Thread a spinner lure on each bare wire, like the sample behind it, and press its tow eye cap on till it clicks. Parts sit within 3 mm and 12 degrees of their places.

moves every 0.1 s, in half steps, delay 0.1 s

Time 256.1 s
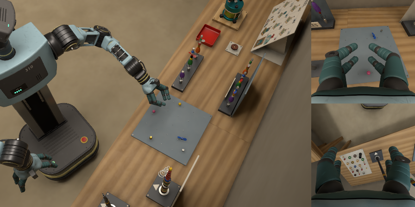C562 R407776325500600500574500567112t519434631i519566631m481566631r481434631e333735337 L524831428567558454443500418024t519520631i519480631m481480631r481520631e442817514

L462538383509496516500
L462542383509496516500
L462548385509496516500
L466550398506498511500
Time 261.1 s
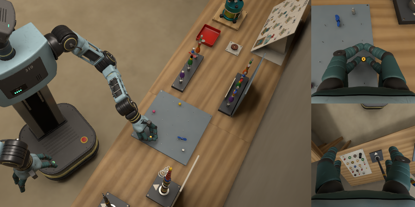C562 R407776325500600500574500567112t519434631i519566631m481566631r481434631e333735337 L512853393560571462447500415000t519508630i519495630m481488631r481514631e450828483

L518422548500502500500
L526414572
L534414592500504500500
L538418603500504500500
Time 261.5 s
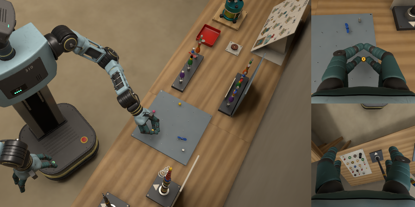C562 R407777325500600500574500567112t519434631i519566631m481566631r481434631e333735337 L515843399560570462446500416000t519508630i519495630m481488631r481514631e453824488

L541424607500506500500
L543428610502506500500
L545432612e497456571
L544434614502504500500
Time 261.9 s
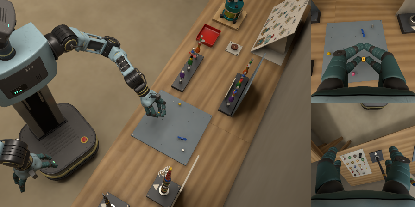C562 R407776325500600500574500567112t519434631i519566631m481566631r481434631e333735337 L522830417558571460443499418000t519508630i519495630m481488631r481514631e454817501

L544436616500504500500
L546438616500504498500
L548440616500504498500
L547442618500504498500
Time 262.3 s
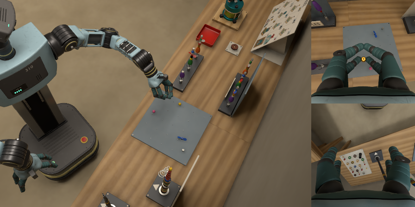C562 R407776325500600500574500567112t519434631i519566631m481566631r481434631e333735337 L529819435557571458441499419000t519508630i519495630m481488631r481514631e452812511

L547444618500504500500
L549448619502504500500
L550448617502504500500
L550450615e518466513
